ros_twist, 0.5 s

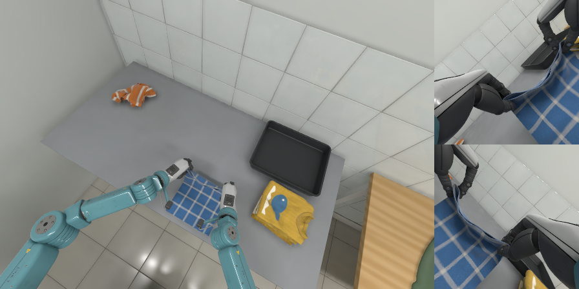R 792 -84 904, 45 12 -88, 86 22 47, 0, tips 16 37 125, 21 50 125, 4 47 125. L 793 96 906, 45 -11 -89, -86 21 -47, 0, tips 16 -37 125, 22 -53 126, 5 -50 127. Base. Camera 549 -97 1692, 45 16 -88, 45 -89 7

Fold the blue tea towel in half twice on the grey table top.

right_twist: {linear: {x: -0.070, y: 0.003, z: -0.008}, angular: {x: 0.03, y: -0.08, z: 0.00}}
right_gripper: {position: 0.000}
right_thumb: {thumb_x: 0.000, thumb_y: 0.000, thumb_z: 0.000}
right_index: {index_x: 0.000, index_y: 0.000, index_z: 0.000}
right_middle: {middle_x: 0.000, middle_y: 0.000, middle_z: 0.000}
left_twist: {linear: {x: -0.070, y: 0.002, z: -0.010}, angular: {x: -0.02, y: -0.09, z: 0.00}}
left_gripper: {position: 0.000}
left_thumb: {thumb_x: 0.000, thumb_y: 0.000, thumb_z: 0.000}
left_index: {index_x: 0.000, index_y: 0.000, index_z: 0.000}
left_middle: {middle_x: 0.000, middle_y: 0.000, middle_z: 0.000}
cmd_vel: {linear: {x: 0.000, y: 0.000}, angular: {z: 0.000}}
